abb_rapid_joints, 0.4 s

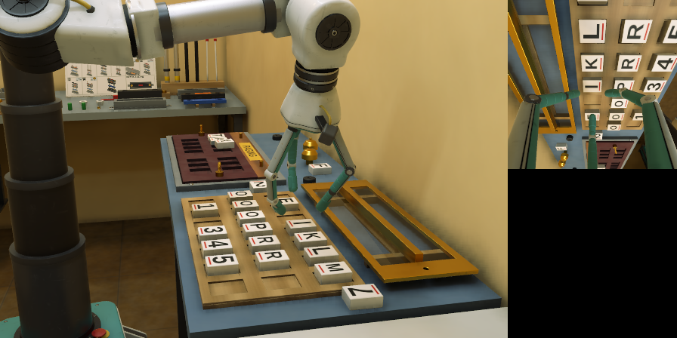R joints -6 42 14 95 61 -96 -145, 386 -506 56, 5 31 -95, -78 61 16, 57, tips 0 -35 199, 30 18 199, -30 17 199. Torso joints 524. Base. Camera 25 -1263 360, 34 90 -29, 94 -35 0
MoveAbsJ [-5.6,42.3,13.8,95.4,61.2,-96.4,-144.7], vmax, fine, tool0;
g_MoveTo 57.0;
Set_thumb [0.0,-35.0,199.1];
Set_index [30.5,17.7,199.2];
Set_middle [-29.8,17.4,199.1];
Set_torso [523.8];
Set_base [0.0,0.0,0.0];

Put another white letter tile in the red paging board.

MoveAbsJ [-5.7,42.2,13.2,94.4,60.4,-95.1,-145.5], vmax, fine, tool0;
g_MoveTo 57.3;
Set_thumb [0.0,-35.4,199.6];
Set_index [30.9,17.5,200.0];
Set_middle [-30.0,17.6,199.1];
